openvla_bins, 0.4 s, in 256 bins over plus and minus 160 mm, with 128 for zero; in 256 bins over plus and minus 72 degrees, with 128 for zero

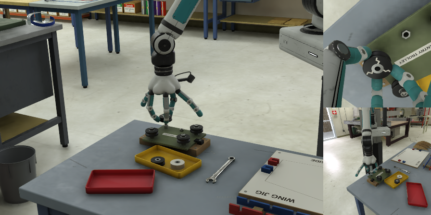R 13 29 1684, 4 94 35, -52 31 -79, 38, tips 0 -27 147, 112 -36 129, 16 22 148, -16 21 148, -112 -37 129. Base. Camera 690, -4 -94 -35

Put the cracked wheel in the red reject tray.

116 119 83 127 107 122 38 128 128 128 128 128 128 128 128 128 128 128 128 128 128 128 128 128 128
